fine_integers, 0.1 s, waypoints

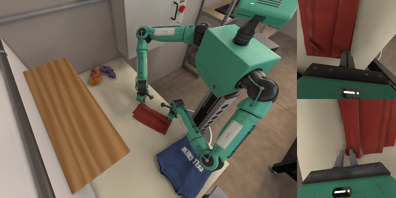R 490 -188 804, -4 5 -100, 78 62 0, 19. L 342 20 801, 6 -7 -100, -79 -61 -1, 2. Base. Camera 726 430 1776, -24 -53 -81, -94 35 5
48962,-18775,80399,-13466,-27799,-403,1892,34201,1966,80141,27906,-13673,1352,189,0,0,0

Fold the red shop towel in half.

49333,-18844,82618,-13485,-27838,-363,1392,34184,1941,80155,27863,-13602,1298,0,1,5,-6
